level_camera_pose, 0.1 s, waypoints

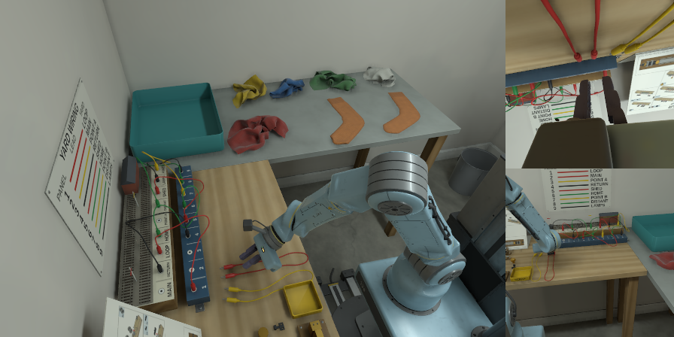R -20 806 477, -76 59 -26, 33 1 -94, 17. Base. Camera 865, 0 69 72, 100 0 0
R495701369424559474533501406017 B500500500

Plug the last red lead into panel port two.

R490707366420557480525500403017
